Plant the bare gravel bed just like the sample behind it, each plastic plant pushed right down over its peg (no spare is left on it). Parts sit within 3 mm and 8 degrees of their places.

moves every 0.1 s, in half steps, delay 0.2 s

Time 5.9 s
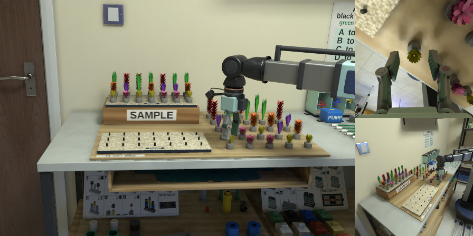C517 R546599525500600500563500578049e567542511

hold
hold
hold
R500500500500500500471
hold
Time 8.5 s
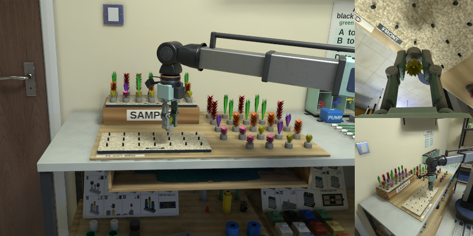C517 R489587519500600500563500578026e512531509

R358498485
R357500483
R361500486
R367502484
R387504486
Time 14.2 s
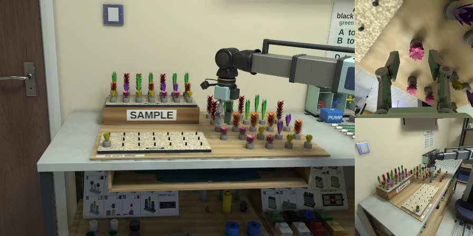C517 R544594547499600500563500578049e564537532

hold
R500518500
R500536500
R500550500
R500552500
R500544500
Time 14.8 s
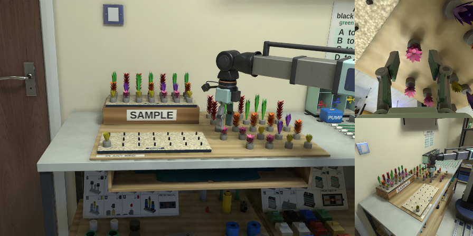C517 R544597547500600500563500578049e564541532

R500532500
R500520500
hold
hold
R500500500500500500471
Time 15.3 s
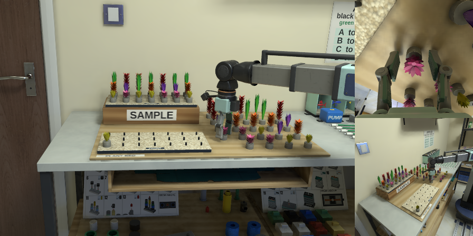C517 R544604547500600500563500578049e564546532

hold
hold
hold
R499496498
R491480496
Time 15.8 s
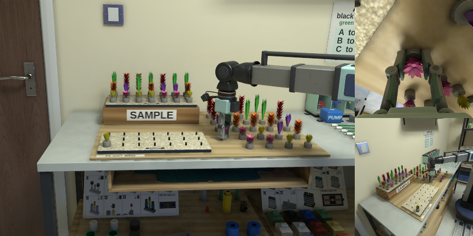C517 R544604547500600500563500578026e564546532

R479458492
R454444484
R430440475
R405446465
R386456458
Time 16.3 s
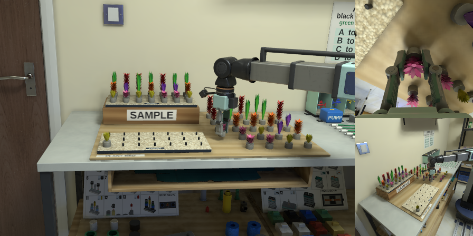C517 R540598546500600500563500578026e558540530

R377464454
R371472453
R369480453
R368486451
R368488451
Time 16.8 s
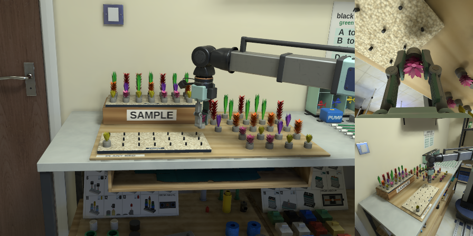C517 R518590538500600500563500578026e536534524

R368490451
R366492452
R366492452
R366494452
R368494451
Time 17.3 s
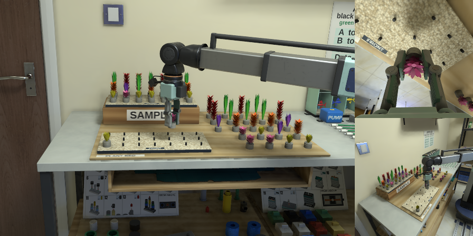C517 R491588528500600500563500578026e511532517

R370496452
R376496453
R393500461
R416502468
R448504481
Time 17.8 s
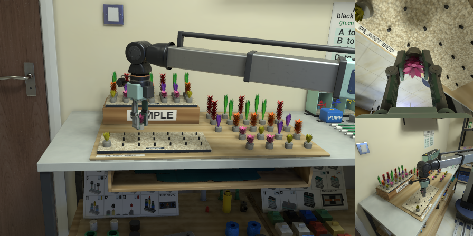C517 R466587519500600500563500578026e487531509

R472502489
hold
hold
hold
hold
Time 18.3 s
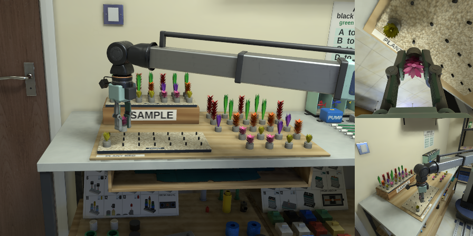C517 R457587516500600500563500578026e481532507

R500518500
R501536502
R500550500
R500554500
R500548500
R500538500
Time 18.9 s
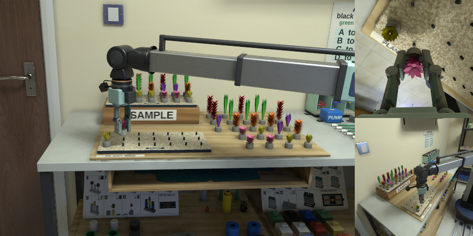C517 R457593516500600500563500578026e481537507

R500536500
R500534500
R500526500
hold
hold
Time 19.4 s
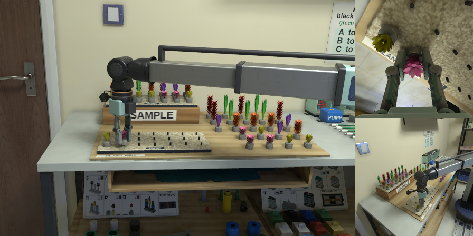C517 R457601516500600500563500578026e481543507

hold
R500508500500500500518
hold
hold
hold
hold
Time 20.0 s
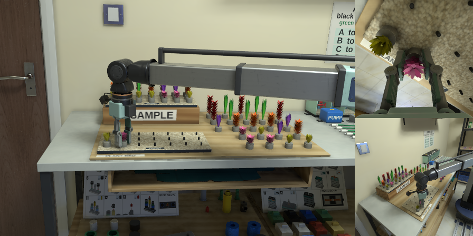C517 R457602516500600500563500578044e481545507

hold
R500482500
R500448500
R504420502
R511404503
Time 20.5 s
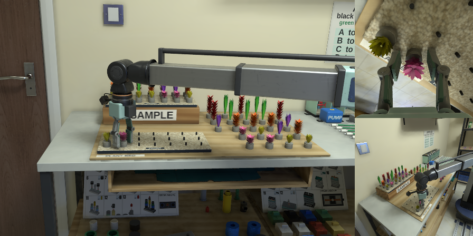C517 R457600516500600500563500578044e481542507

R531410509499500498503
R560426517
R592450527500500500504
R616474534500500500500
R629490537
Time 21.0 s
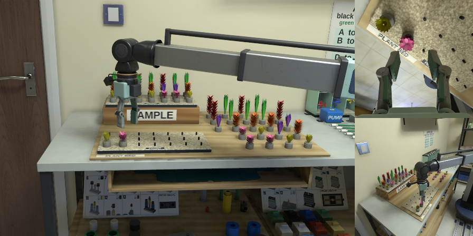C517 R465583518500600500563500578048e488528509

R635500538
R637504537
R638504539
R638506539
R639504540
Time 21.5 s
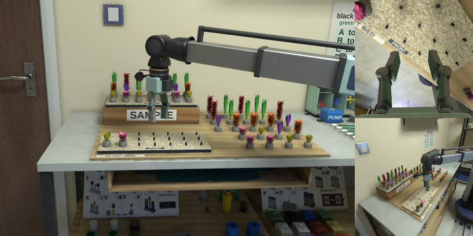C517 R491583525500600500563500578048e514527515

R639506540
R639504540
R638506539
R638506539
R638506539
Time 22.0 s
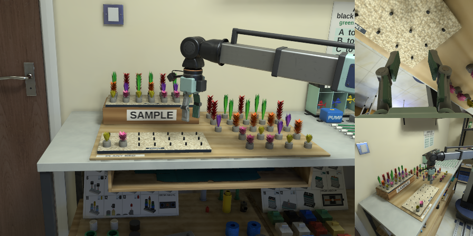C517 R518584533500600500563500578048e540528521

R638508539
R638508539
R638510539
R638512539
R638516539
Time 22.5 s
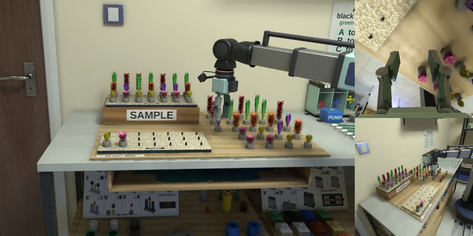C517 R545585541500600500563500578048e565530526

R635520538
R632524537
R617530533
R591536525
R560532517
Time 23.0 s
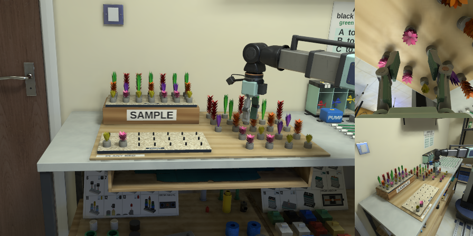C517 R571589549499600500563500578048e589533531

R532522510
hold
R506504501
hold
hold
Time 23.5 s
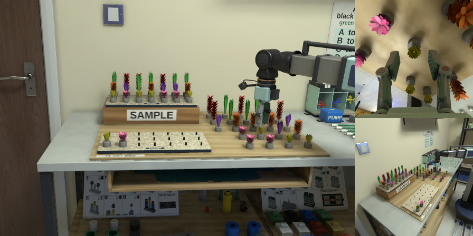C517 R579593551500600500563500578048e595537532

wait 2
R500518500
R500536500
R500552500
R498556501
R500548500
R500534500
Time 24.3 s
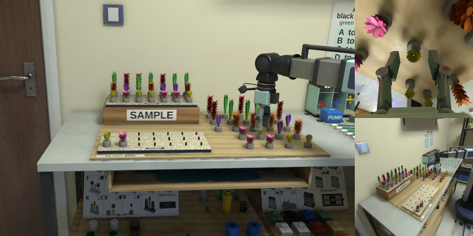C517 R579599551500600500563500578048e595542532

hold
R500508500
hold
R500502500500500500472
hold
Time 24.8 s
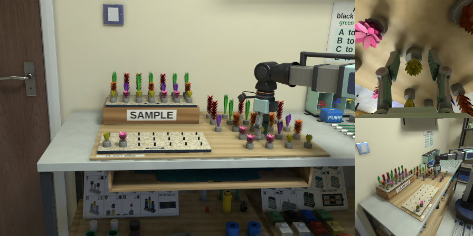C517 R579604551500600500563500578048e595546532

R500500500
hold
hold
hold
R499496498
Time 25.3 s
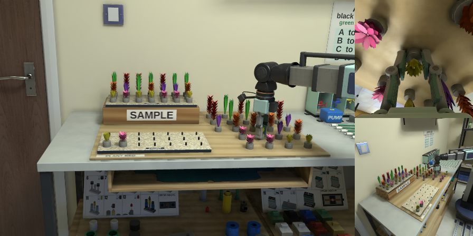C517 R579604551500600500563500578026e595546532

R492472495
R485446491
R468428482
R451424474
R428430465
R409440456
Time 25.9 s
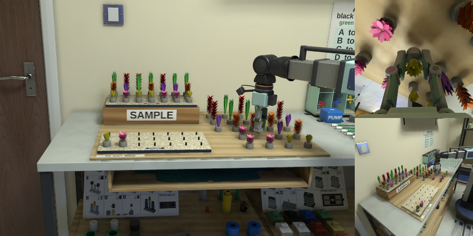C517 R575595549500600500563500578026e592538530

R392452448
R379462443
R372474443
R366482445
R363488447
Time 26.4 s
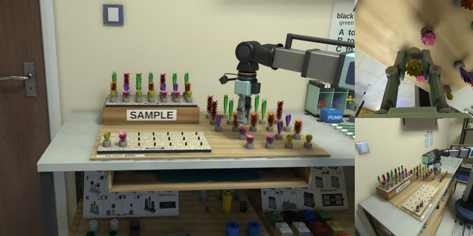C517 R554585539501600500563499578026e573530523

R361494448
R360498451
R360502453
R359504456
R358506459
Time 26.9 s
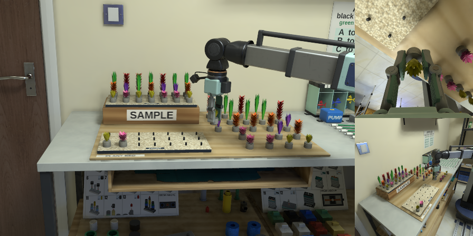C517 R527584529501600500563499578026e548529516

R358506462
R357506465
R355506468
R355508473
R356508474
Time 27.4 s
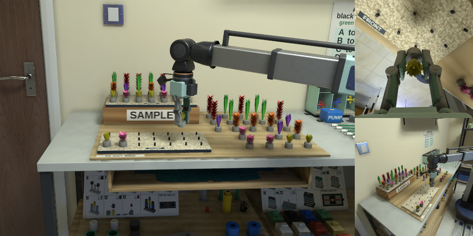C517 R499585522501600500563499578026e522530511

R363510477
R382510482
R407510487
R441508492
hold
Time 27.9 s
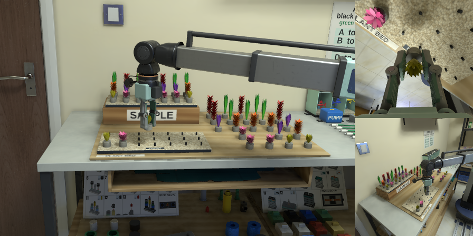C517 R474587517501600500563500578026e497531508

hold
hold
hold
R500516500
R500534500
R500550500
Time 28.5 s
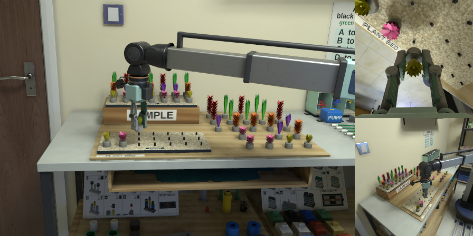C517 R470588517500600500563500578026e493532508

R500554500
R502548499
R500538500
R500536500
R500534500
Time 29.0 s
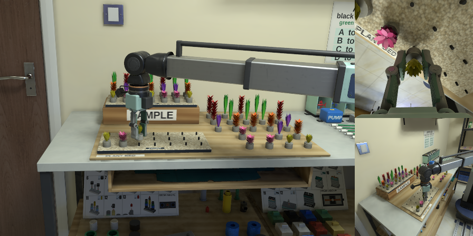C517 R470597517500600500563500578026e493540508

R500526500
hold
hold
hold
R500508500500500500518
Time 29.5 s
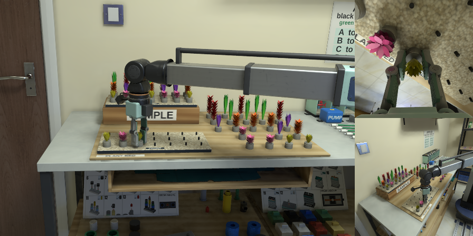C517 R470601517500600500563500578026e493544508

hold
hold
R500504500
hold
hold
R500482500
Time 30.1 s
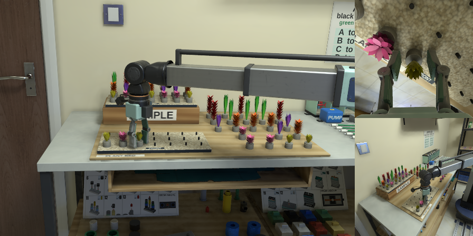C517 R470602517500600500563500578044e494544508

R500448500
R504420500
R512404500
R533410503500500500503
R564426507
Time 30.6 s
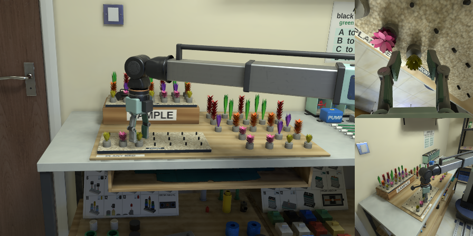C517 R470594517500600500563500578044e494536508

R597452512500500500504
R622474513
R636492514
R642500515
R644502516
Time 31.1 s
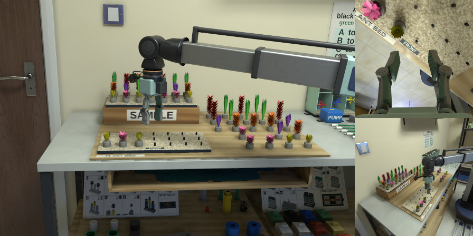C517 R486582519500600500563500578048e512527509

R643504514
R644504516
R643506514
R644506516
R643506514
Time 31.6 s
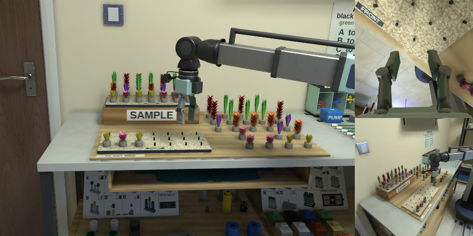C517 R514583522499600500563500578048e540528511

R644504516
R646504514
R646506514
R646508514
R643510514
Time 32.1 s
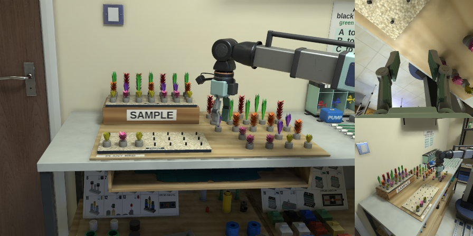C517 R543584525499600500563500578048e567529511

R643510514
R643512514
R644514516
R642520515
R637524515
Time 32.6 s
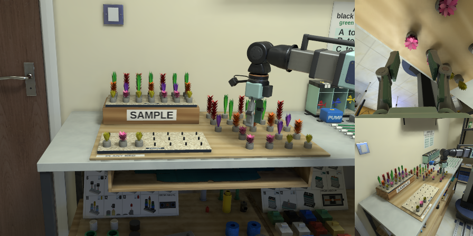C517 R571586528499600500563500578048e593531512

R621530512
R595534509
R564532505
R535522504
hold
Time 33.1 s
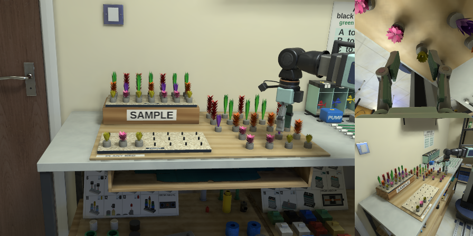C517 R595591530499600500563501578048e613536512

hold
hold
hold
R502518499
R502538496
R504552495
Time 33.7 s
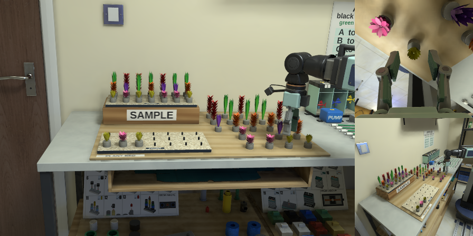C517 R598593531500600500563500578048e614537512

R503556498
R502546499
R500534500
hold
hold
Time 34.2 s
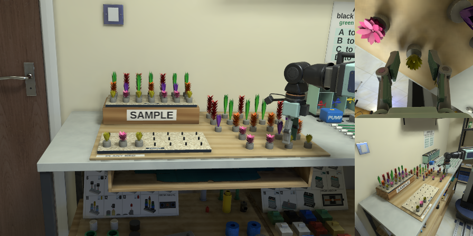C517 R599603530500600500563500578048e615545511

R500504500
R500502500500500500472
hold
hold
hold
